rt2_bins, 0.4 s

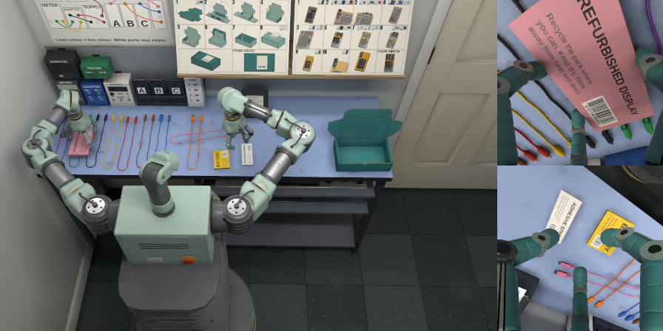R 467 -200 946, 0 -7 -100, -2 100 -7, 52, tips 0 -34 147, 29 17 147, -29 17 147. L 571 449 826, 0 0 -100, -2 100 0, 91, tips 0 68 146, 37 -25 146, -40 -26 147. Base. Camera -679 -273 2421, 57 1 -82, 1 -100 -1

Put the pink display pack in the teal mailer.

0 128 128 128 128 128 128 162 128 128 128 128 128 128 128 128 128 126 120 164 128 128 119 118 128 128 128 130 129 127 126 129 128 128 128 128
